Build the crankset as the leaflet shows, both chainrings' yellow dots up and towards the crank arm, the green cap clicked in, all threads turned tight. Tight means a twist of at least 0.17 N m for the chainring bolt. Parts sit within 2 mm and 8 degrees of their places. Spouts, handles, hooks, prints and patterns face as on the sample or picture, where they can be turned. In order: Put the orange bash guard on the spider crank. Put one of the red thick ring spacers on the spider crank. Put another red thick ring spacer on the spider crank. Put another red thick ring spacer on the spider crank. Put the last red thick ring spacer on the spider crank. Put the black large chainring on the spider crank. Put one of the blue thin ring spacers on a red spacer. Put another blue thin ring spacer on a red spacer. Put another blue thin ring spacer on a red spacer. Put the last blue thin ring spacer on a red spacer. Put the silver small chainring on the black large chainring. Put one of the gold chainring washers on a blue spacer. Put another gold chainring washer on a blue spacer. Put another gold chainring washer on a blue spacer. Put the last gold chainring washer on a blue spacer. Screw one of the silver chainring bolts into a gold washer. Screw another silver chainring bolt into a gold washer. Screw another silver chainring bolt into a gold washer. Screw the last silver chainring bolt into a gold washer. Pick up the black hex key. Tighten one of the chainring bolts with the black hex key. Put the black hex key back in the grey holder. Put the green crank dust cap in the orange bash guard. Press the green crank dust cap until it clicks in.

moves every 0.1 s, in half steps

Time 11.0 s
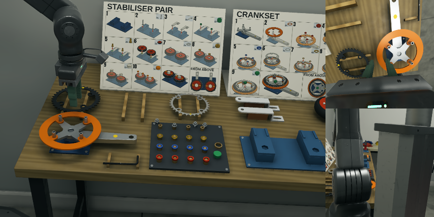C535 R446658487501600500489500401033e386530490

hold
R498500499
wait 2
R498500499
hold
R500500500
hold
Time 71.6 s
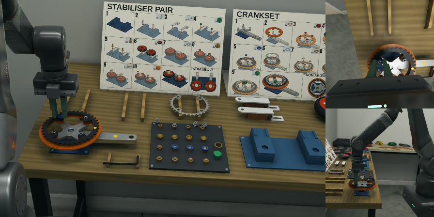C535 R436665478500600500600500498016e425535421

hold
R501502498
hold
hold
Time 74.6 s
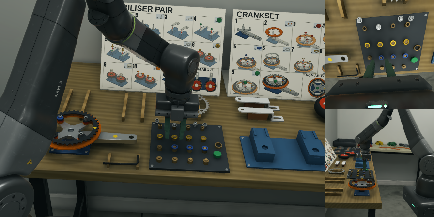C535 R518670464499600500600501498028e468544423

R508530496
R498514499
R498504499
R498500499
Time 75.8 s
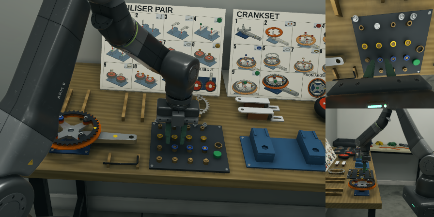C535 R519674464500600500600500498028e470546425

R499506497
R499516497
R499520497
R499518497
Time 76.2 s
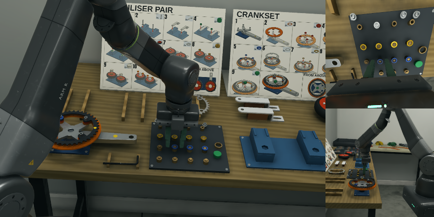C535 R519677464500600500600500498028e471548427

R499510497
hold
hold
R498498499500500500484
hold
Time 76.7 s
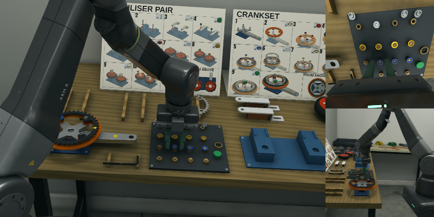C535 R519678464500600500600500498028e471548427

hold
hold
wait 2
R499492497
R499480497
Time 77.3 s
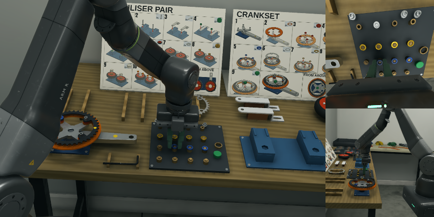C535 R519677464500600500600500498017e471548427

R490460499
R475440498
R451434494
R424442494
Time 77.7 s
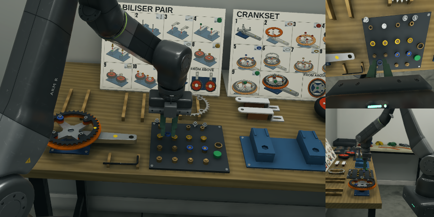C535 R513666463500600500600500498017e464541421

R407456494
R399472494
R395484493
R393492492
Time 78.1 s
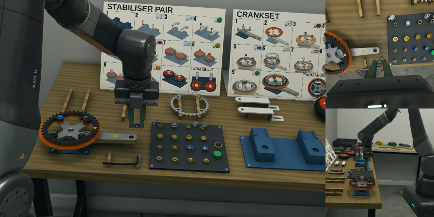C535 R492660462501600500600499498017e450534414

R392494494
R394496494
R394498494
R395500493
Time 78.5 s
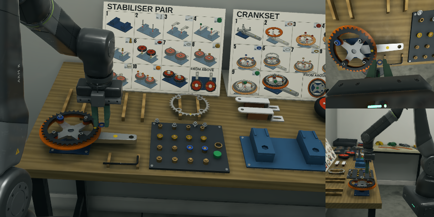C535 R465659461501600500600499498017e439530409

R393500492
R392500494
R401502494
R413504496
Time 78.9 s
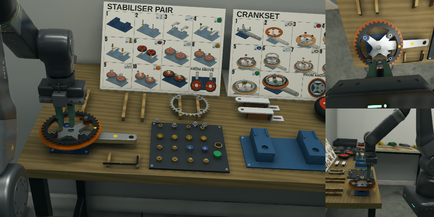C535 R443659460501600500600499498017e429528405

R438508496
R466512499
R487510500
R496506501
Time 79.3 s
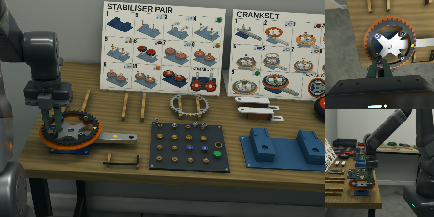C535 R436661460500600500600500498017e426528406

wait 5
R501500498
hold
R503500499
hold
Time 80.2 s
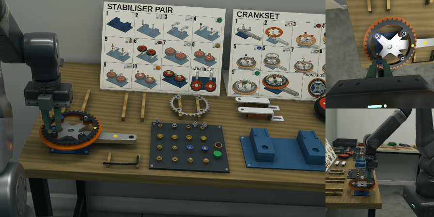C535 R436662460500600500600500498017e426528406

hold
hold
R499506497
R499514497
R500516500
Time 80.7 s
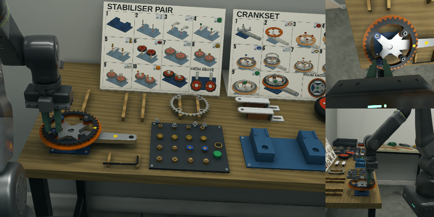C535 R436664460500600500600500498017e425529408

R500514500
R501512498
R501512498
R501508498
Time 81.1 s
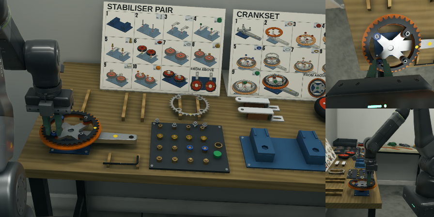C535 R436666460500600500600500498017e425530411

hold
hold
R501500498500500500510
R501500498500500500508
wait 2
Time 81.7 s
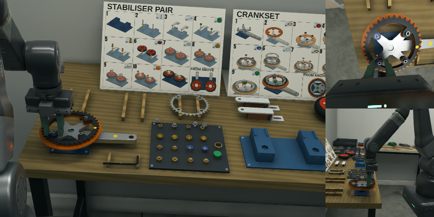C535 R436667460500600500600500498027e425530411

R500492500
R500480500
R517470499
R544464500
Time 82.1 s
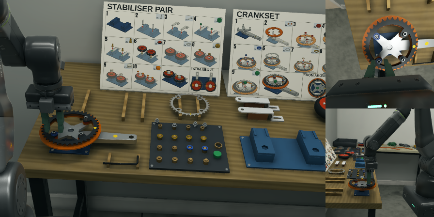C535 R437663460500600500600500498025e426529408

R573470501500500500503
R594484504
R604494503
R608498504
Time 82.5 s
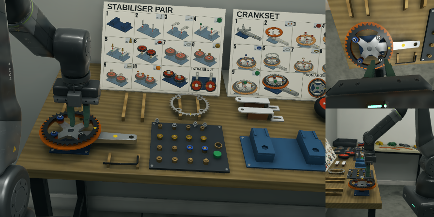C535 R454659460499600500600501498026e434529407

R608500504
R608500504
R608500504
R609500502
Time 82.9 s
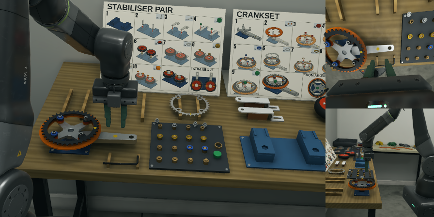C535 R481659462499600500600501498028e445532411

R606500504
R606500504
R606504504
R606508504
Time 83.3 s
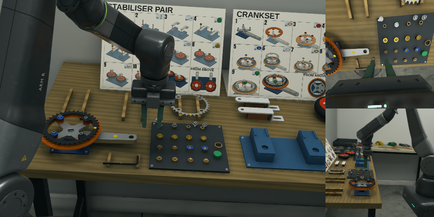C535 R505659463499600500600501498028e457536416

R600514504
R590522502
R573534501
R556546502
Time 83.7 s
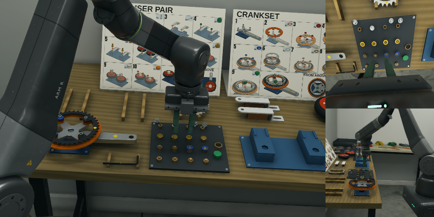C535 R525665464499600500600501498028e470544422

R535546501
R515536499
R501522498
hold
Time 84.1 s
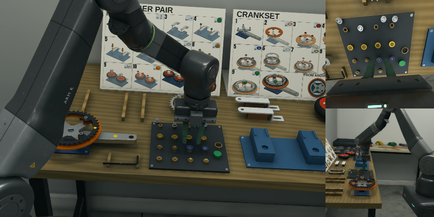C535 R530673464500600500600500498028e476550425

R498502499
hold
hold
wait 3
R497496497
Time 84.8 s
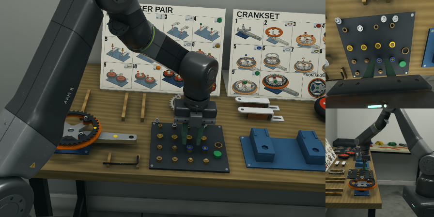C535 R530674464500600500600500498028e476550426

hold
hold
hold
R497508497
R495518496
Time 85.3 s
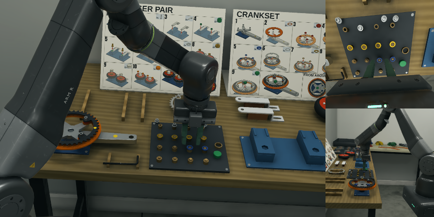C535 R530674464500600500600500498028e476550426

R495520496
R496518499
R498510499
hold
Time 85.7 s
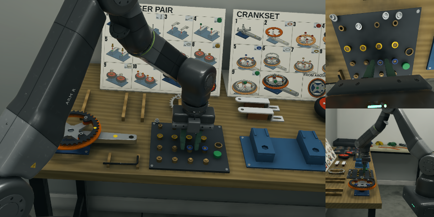C535 R529678463500600500600500498028e477552427

hold
R499498497500500500484
hold
hold
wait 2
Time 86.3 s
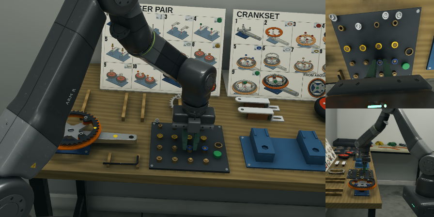C535 R529678463500600500600500498017e477552427

hold
R498492499
R498482499
R492464499
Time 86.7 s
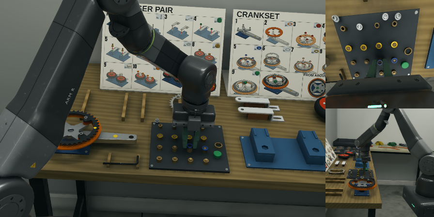C535 R529676464500600500600500498017e477551427

R481444500
R461436504
R435442510
R417454515
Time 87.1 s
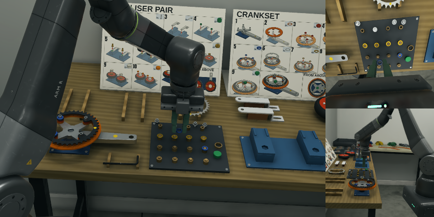C535 R519663465500600500600500498017e468543422

R408468516
R404480517
R401488518
R401492518
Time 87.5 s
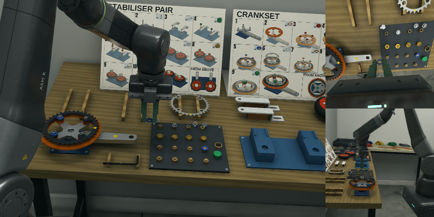C535 R497659470500600500600500498017e455537419

R402496516
R400498515
R399500517
R401498518502500501500
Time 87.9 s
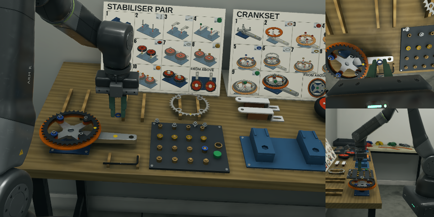C535 R475659474500600500600500498017e444534418

R404498517
R409500514
R422504512
R444508509
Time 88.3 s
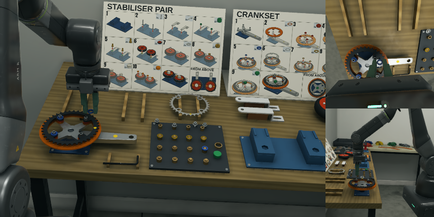C535 R459659477501600500600499498017e435533418

R472512503
R489510501
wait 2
R501500498
hold
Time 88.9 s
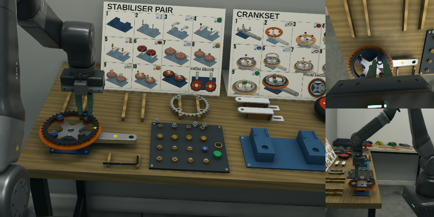C535 R455662478500600500600500498017e434534419

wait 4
R501500498
hold
hold
hold
R499506497
R499512497
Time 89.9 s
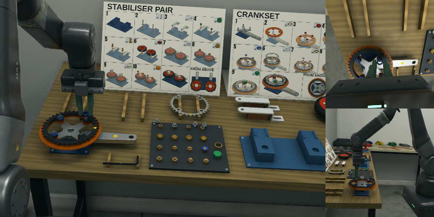C535 R455662478500600500600500498017e434534420

R499514497
R501512498
R501512498
R501514498
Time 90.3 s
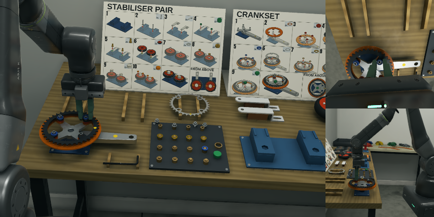C535 R455666478500600500600500498017e434535422

R501510498
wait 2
R501498498500500500510
R501498498500500500508
hold
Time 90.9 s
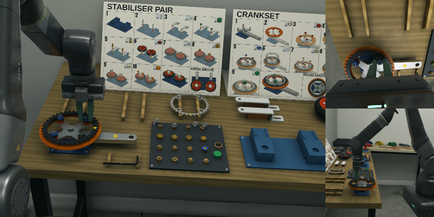C535 R455667478500600500600500498017e434536423

hold
hold
hold
R499492497
